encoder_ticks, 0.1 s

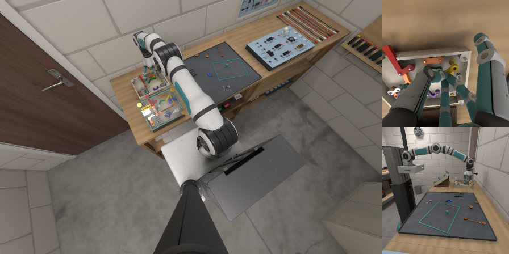R joints -2 71 44 -2 68 153, 775 14 59, -6 -4 -100, -86 -50 8, 0, tips 0 -6 144, 89 -29 145, 5 7 145, -5 6 147, -89 -29 145. Torso joints 765. Base. Camera -8 159 825, 31 -19 -93, -51 -86 0
2027,2858,2550,2020,2826,3783,0,0,-6,144,89,-29,145,5,7,145,-5,6,147,-89,-29,145,765,0,0,2048

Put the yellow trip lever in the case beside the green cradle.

2024,2877,2519,2013,2849,3787,5,0,9,133,89,-29,145,-4,-6,135,8,-10,132,-89,-29,145,765,0,0,2048
